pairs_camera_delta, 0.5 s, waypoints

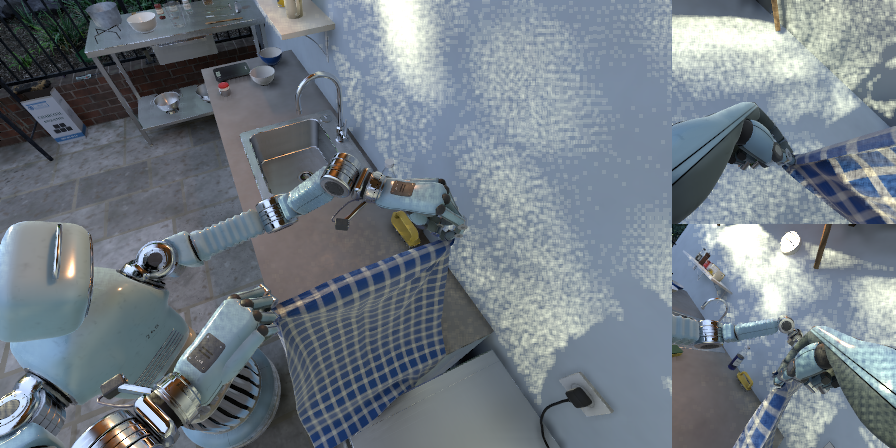R -123 152 521, 26 27 93, 47 -87 12, 0, tips 18 79 126, 19 91 126, 7 68 81, -10 64 58, -22 62 51. L 225 18 597, 57 60 56, -73 5 69, 0, tips 17 -71 127, 20 -84 124, 6 -62 79, -10 -64 58, -22 -62 51. Camera 1885, -3 -60 -80

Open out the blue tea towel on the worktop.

R: position x=-33 y=-22 z=+111 rotation rx=-3.1 ry=-7.7 rz=-6.6 thumb thumb_x=+1 thumb_y=+23 thumb_z=-11 index index_x=+4 index_y=-23 index_z=-10 middle middle_x=+0 middle_y=-1 middle_z=-4 ring ring_x=+0 ring_y=+0 ring_z=+0 little little_x=+1 little_y=+0 little_z=+0 | L: position x=-32 y=-24 z=+113 rotation rx=+5.4 ry=-7.2 rz=+7.5 thumb thumb_x=+1 thumb_y=-24 thumb_z=-11 index index_x=+4 index_y=+19 index_z=-9 middle middle_x=+2 middle_y=+1 middle_z=-5 ring ring_x=+0 ring_y=+0 ring_z=+0 little little_x=+1 little_y=+0 little_z=+0
